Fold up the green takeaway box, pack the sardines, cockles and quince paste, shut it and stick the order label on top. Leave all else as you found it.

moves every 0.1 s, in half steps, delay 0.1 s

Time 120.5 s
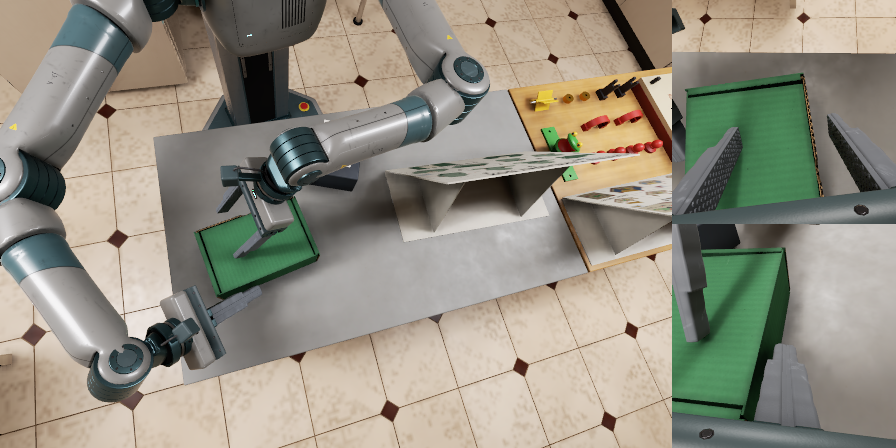C571 R481680265562563547543522412000e389638304 L467671294451585479459499591090e571623354

R450400484468506520510 L596448581537474524491
R418414509458506527508 L615466600543470530500
R396432535455504533520 L622474610547468534493e644546582
R386448551454500536500 L622476615547468534500e644546596
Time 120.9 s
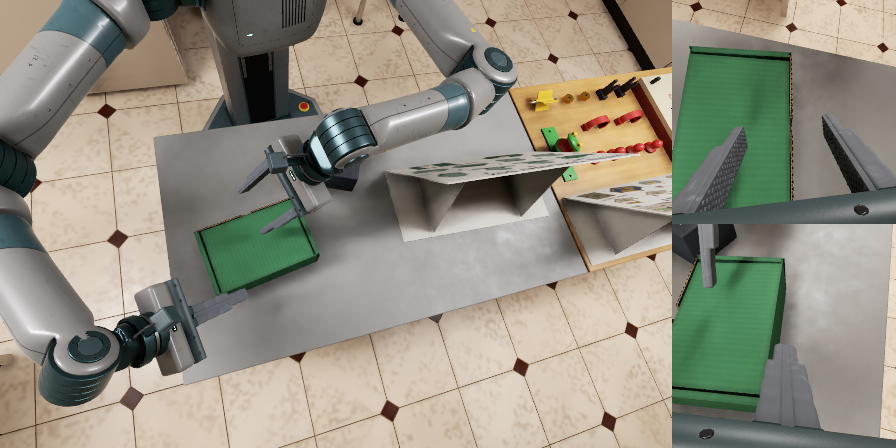C571 R474666263557575534539513409000e385627305 L481663305444581486449478583072e585623361

R387458553456496539500 L621474617549468533494
R414470540467496530500 L621474620549470533500
L619474621549470533493
R477492512 L619480621547470534500e619550640
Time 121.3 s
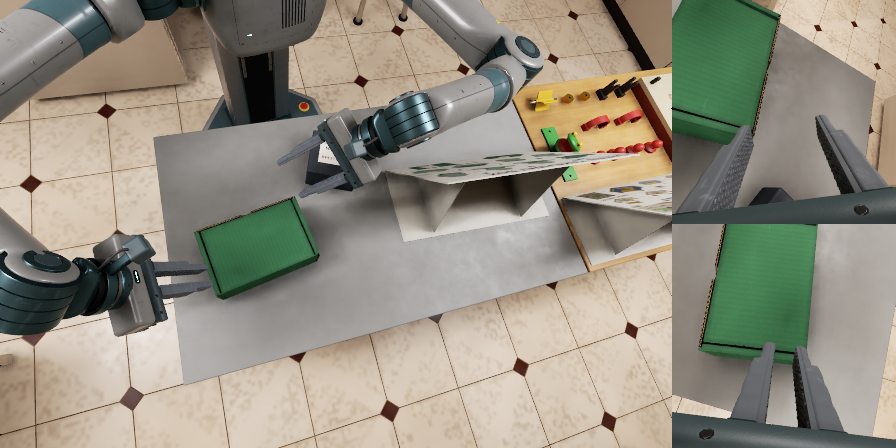C571 R458659270542589517538499408020e369619313 L499659322432573495442450565059e607629376

L617484622547470534493
L617490622547470534500
L616500623547470534493
L615514619549470536500
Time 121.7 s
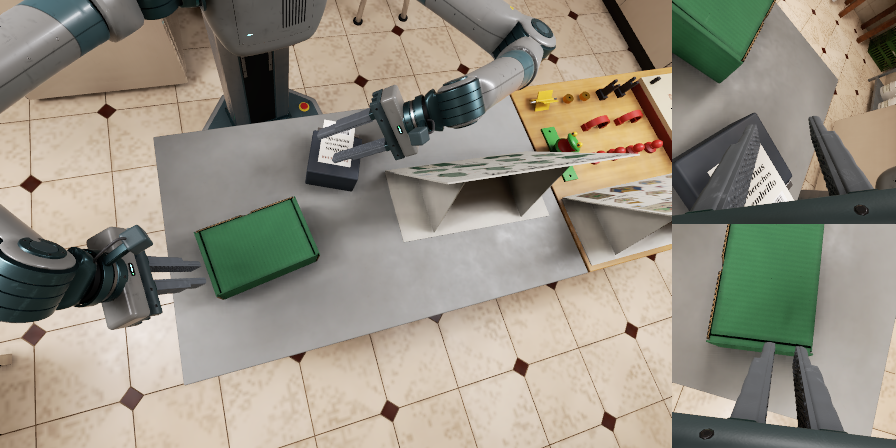C571 R457659271540591515539499408020e367618315 L517657340420560499444427540045e625637398

L613530615549470536484e567554692
L611550608547470537500e551552693
R501498502 L603562596545472533500e536544681
L574552569532480525500e520530629
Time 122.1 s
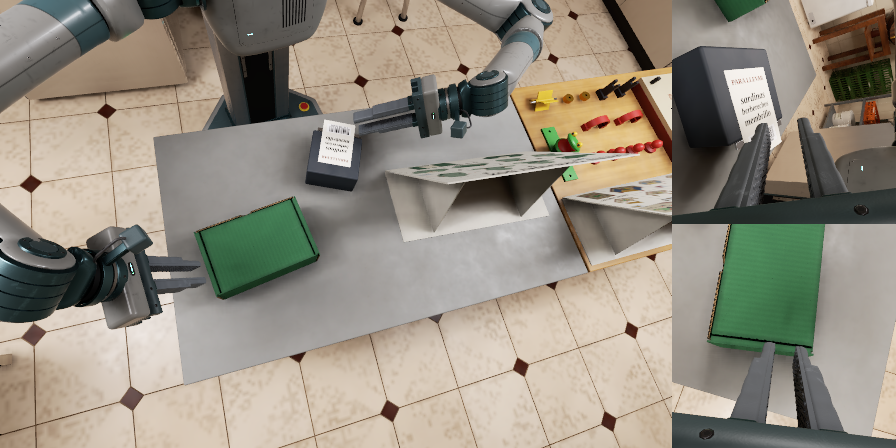C571 R457659271540591515539499408020e367618315 L534661357411545498455412512029e636645427

L543532542
L516514518509496506500
hold
hold
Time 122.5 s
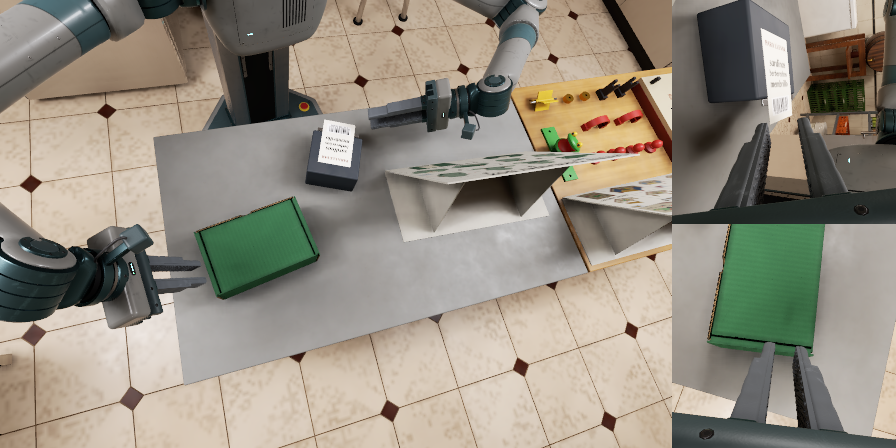C571 R457659271540591515539499408020e367618315 L541667363407537496463407499029e639649443

hold
L484512505
L468524506
L453534508
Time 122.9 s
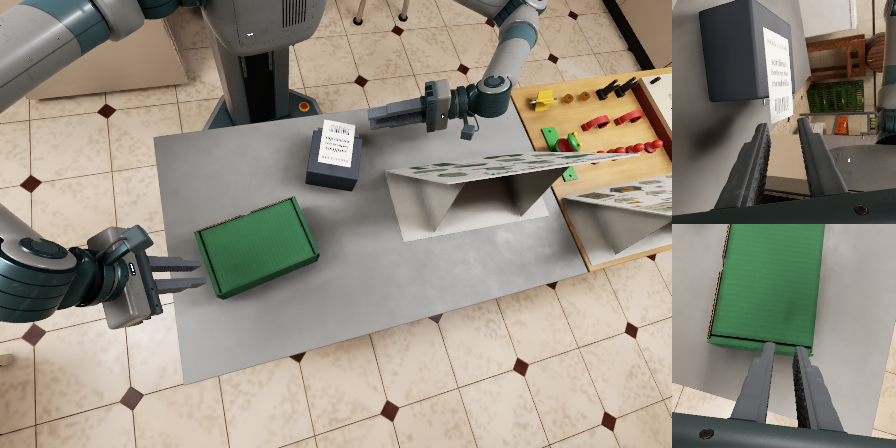C571 R457659271540591516539499408020e367618315 L541668363407537496463407499029e639649443

L449534506
L450530503
L454522503500500500496
L465514501
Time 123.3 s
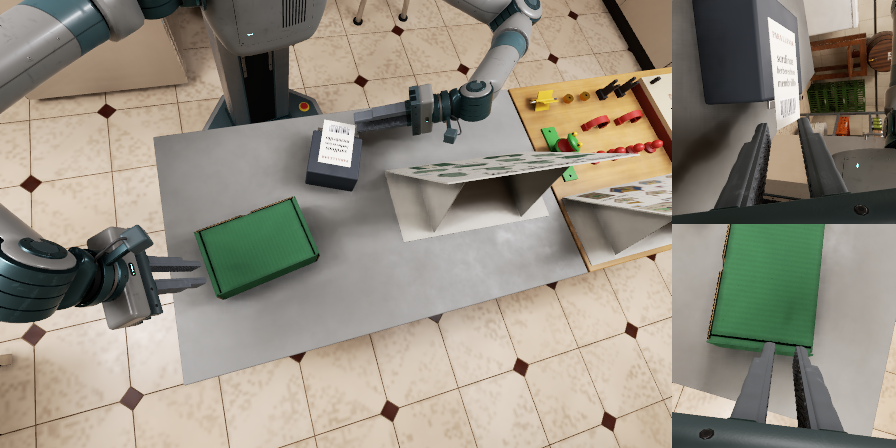C571 R457659271540591515539499408020e367618315 L533673364407537496463407499028e638652441

L478508502500500500474
L488504503
L492504503
hold
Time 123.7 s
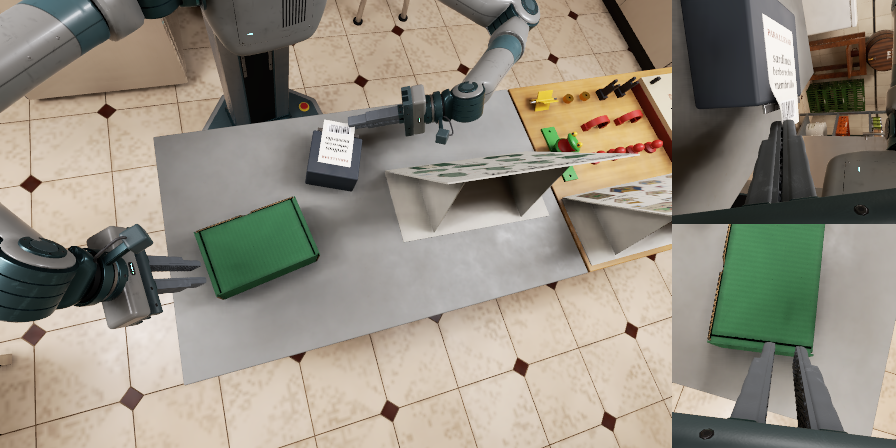C571 R457659271540591515539499408020e367618315 L530673364407537496463407500000e637654439

hold
hold
L497492502504498500500
L498474501504498502500
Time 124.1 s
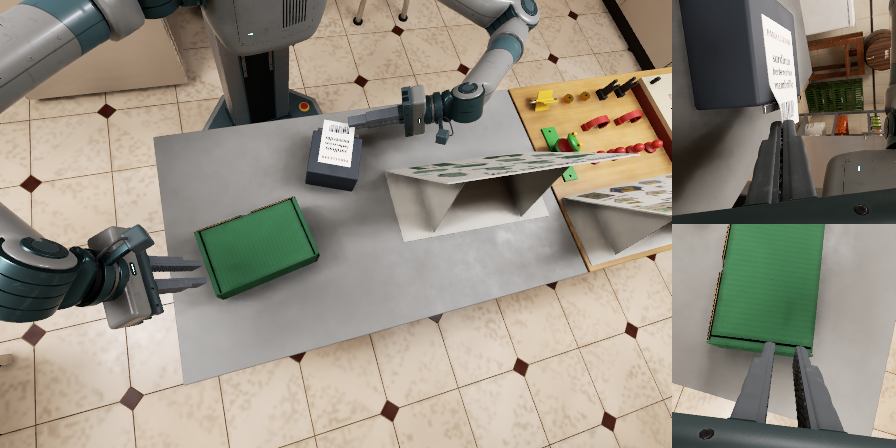C571 R457659271539591515539499408020e367618315 L530673364407536496464407500000e637654439

L499452498503498505500
L501430494500498512500
L500414488499498517500e501486490
L501410483499498522500
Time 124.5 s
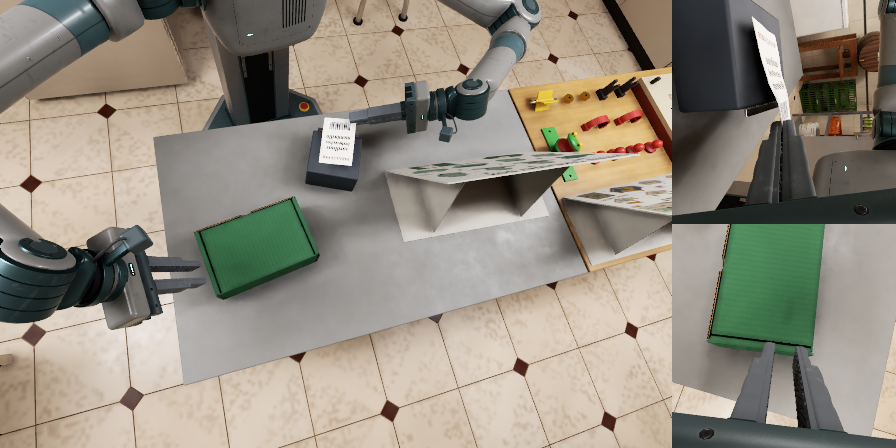C571 R456659271540591515539499408020e367618315 L530667363406533497467406499000e637653438

L500428486
L499454491500500512500
hold
hold
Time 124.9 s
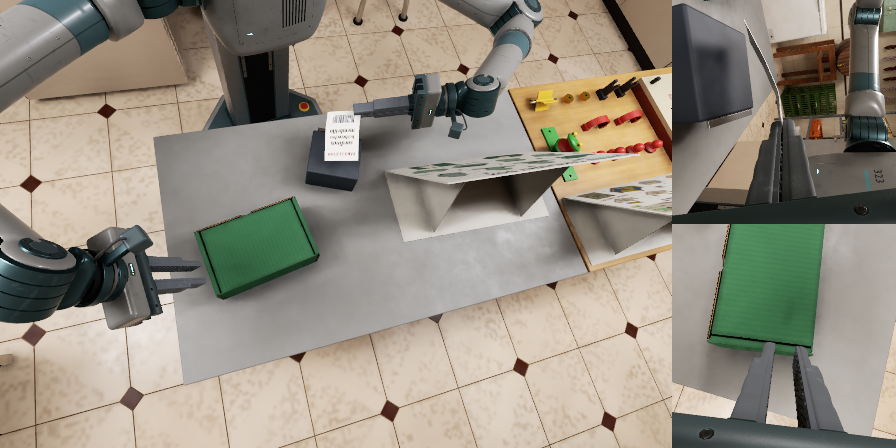C571 R457659271540591516539499408020e367618315 L530657361403525496475403499000e637652437

hold
hold
L465496460499482503500
L431492421498466504500
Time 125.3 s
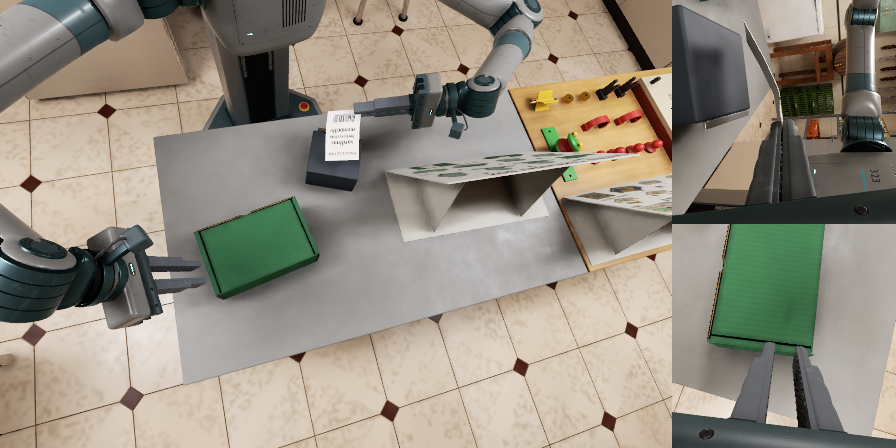C571 R457659271540591516539499408020e367618315 L530656361403524496476403499000e637652437

L400490386497456507500e479498414
L388488372497456507500
L384490370497460507500
L383492371498466504500
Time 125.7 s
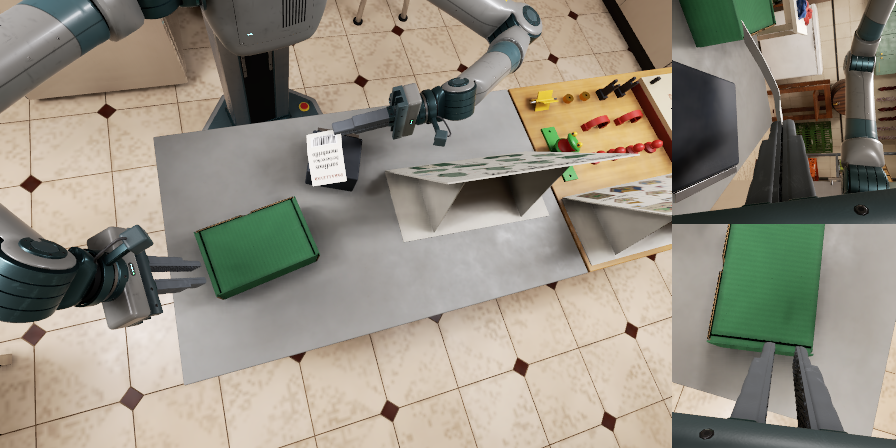C571 R457659271539591515539499408020e367618315 L516656345405522477479402495000e635652427

L382494373498468504500e449418348
L383498375498472504500e437382341
L391500387498474504500e426340346
L402502401497478502500e415314358
